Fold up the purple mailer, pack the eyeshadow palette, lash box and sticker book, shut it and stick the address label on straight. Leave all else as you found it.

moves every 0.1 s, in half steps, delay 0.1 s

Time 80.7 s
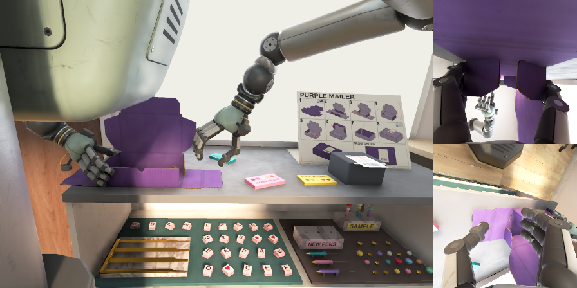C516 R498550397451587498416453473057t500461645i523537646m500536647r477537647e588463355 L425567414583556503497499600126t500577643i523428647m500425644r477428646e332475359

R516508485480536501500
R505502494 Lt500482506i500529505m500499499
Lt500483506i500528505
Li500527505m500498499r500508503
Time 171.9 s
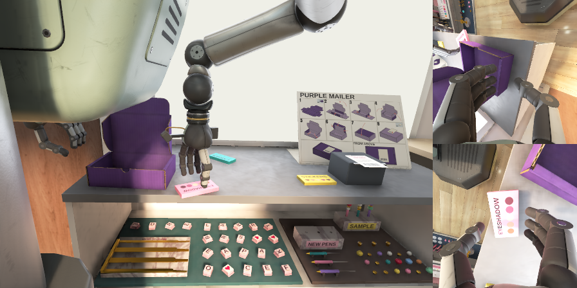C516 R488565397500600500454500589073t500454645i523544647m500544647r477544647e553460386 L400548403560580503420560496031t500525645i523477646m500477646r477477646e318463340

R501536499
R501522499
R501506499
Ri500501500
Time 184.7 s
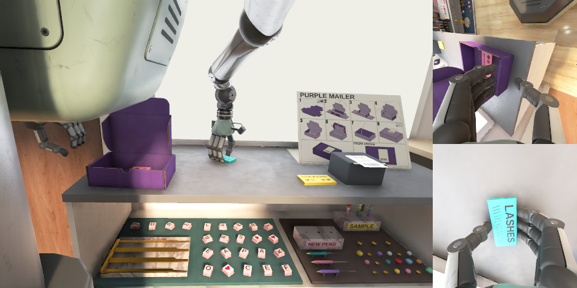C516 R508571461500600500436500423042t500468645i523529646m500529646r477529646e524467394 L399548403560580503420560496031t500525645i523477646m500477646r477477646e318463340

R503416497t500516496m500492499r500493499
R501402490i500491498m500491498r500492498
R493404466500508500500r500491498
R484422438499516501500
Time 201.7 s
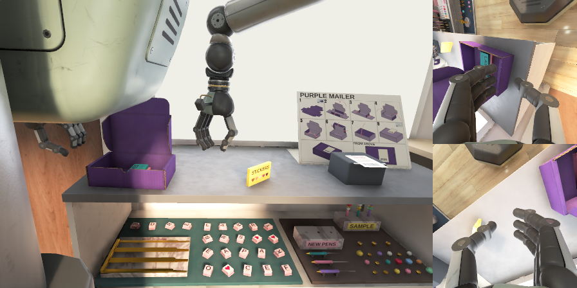C516 R504544407497600498412499548030t500476645i523523646m500523647r477523646e566445377 L400548403560580503420560496031t500525645i523477646m500477646r477477646e318463340

R620494521492536503500
R595494518494530503500
R575494513496522502500
R538496506499512501500
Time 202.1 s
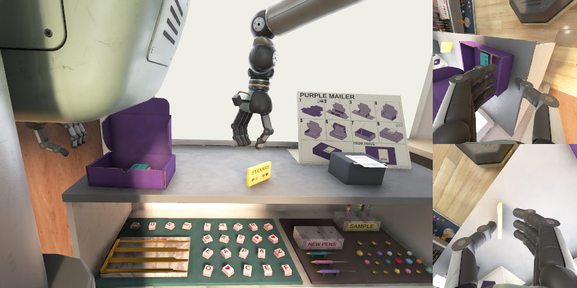C516 R529543412493600493428499569030t500476645i523523646m500523647r477523646e580447365 L400548403560580503420560496031t500525645i523477646m500477646r477477646e318463340

R513498501
hold
hold
hold
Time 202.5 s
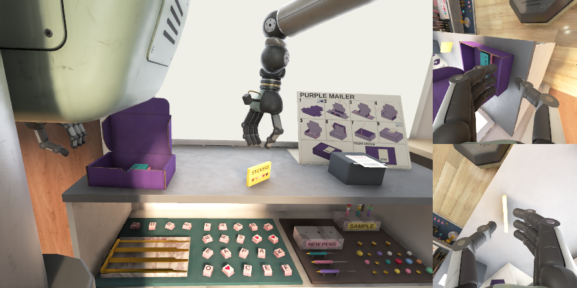C516 R534543413492599493432499573030t500476645i523523646m500523647r477523646e582447362 L400548403560580503420560496031t500525645i523477646m500477646r477477646e318463340

hold
hold
hold
R501526501505502494500
R504552504511502488500e489512515
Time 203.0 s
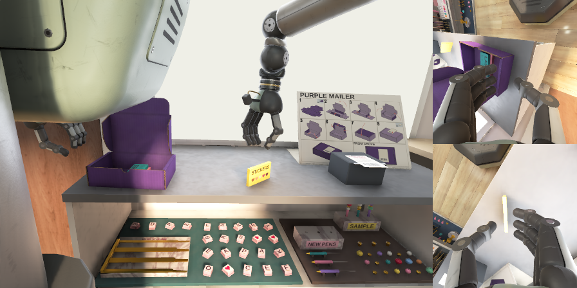C516 R534543413492600494432499573030t500476645i523523646m500523647r477523646e582447362 L400548403560580503420560496031t500525645i523477646m500477646r477477646e318463340

R506566503510502490500
R504566501508502491500
R503562500
R501550499
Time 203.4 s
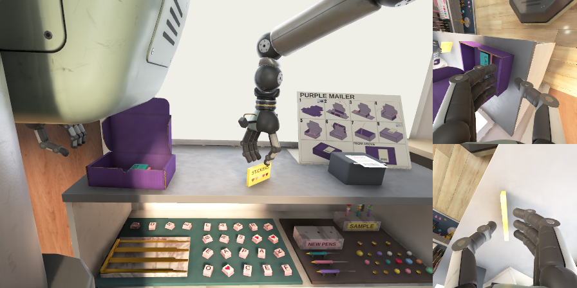C516 R535558414500600500433500574030t500476645i523523646m500523647r477523646e580452365 L400548403560580503420560496031t500525645i523477646m500477646r477477646e318463340

R501530499
hold
hold
hold
hold
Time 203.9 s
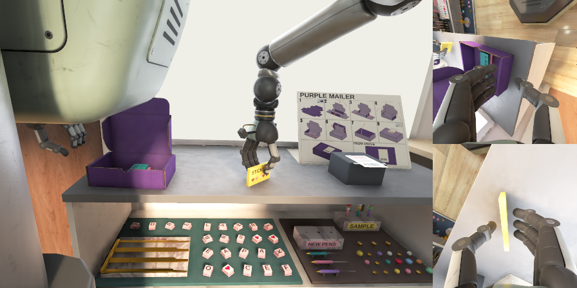C516 R535563414500600500433500574030t500476645i523523646m500523647r477523646e579455367 L400548403560580503420560496031t500525645i523477646m500477646r477477646e318463340

Rt500502500i500499500m500498500r500499500
Rt500505500i500495500m500495500r500495500
Rt500505500
Rt500505500i500495500m500495500r500495500
Rt500505500i500495500m500495500r500495500
Rt500505500i500495500m500495500r500495500
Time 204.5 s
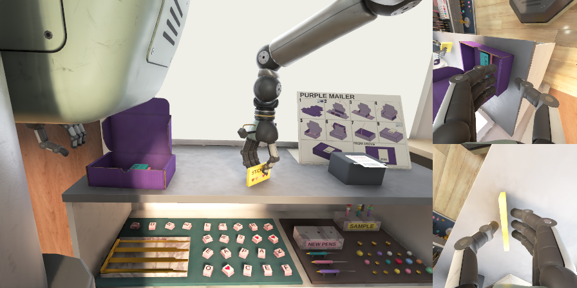C516 R535563414500600500433500574020t500480645i523518646m500518647r477518647e579455367 L400548403560580503420560496031t500525645i523477646m500477646r477477646e318463340

Rt500505500i500495500m500495500r500495500
Rt500505500i500495500m500495500r500495500
Rt500505500i500495500m500495500r500495500
Rt500505500i500495500m500495500r500495500
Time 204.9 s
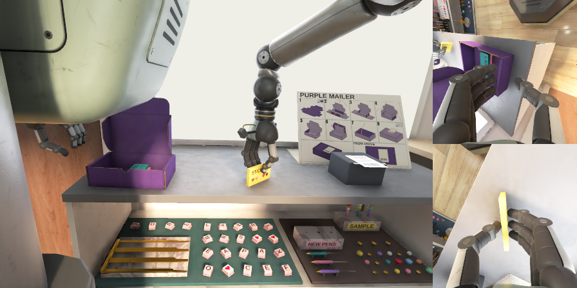C516 R535563414500600500433500574008t500486645i523512647m500512647r477512647e579455367 L400548403560580503420560496031t500525645i523477646m500477646r477477646e318463340

Rt500501500i500499500m500499500r500499500
Rt500507497i500497499m500497499r500497499
Rt500513494i500495497m500494497r500495497
Rt500516492i500492496m500492496r500493496
Rr500493497
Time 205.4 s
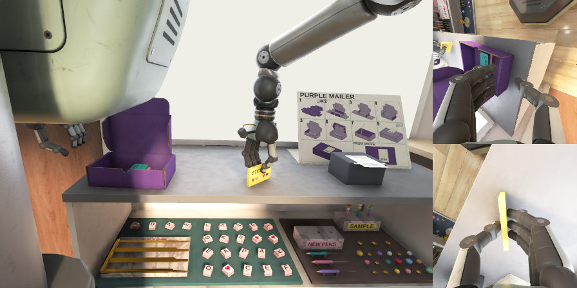C516 R535563414500600500433500574005t500488645i523511647m500511647r477511647e579455367 L400548403560580503420560496031t500525645i523477646m500477646r477477646e318463340

Rt500515493i500492497m500492497r500492497
Rm500491497
Rr500491497
hold
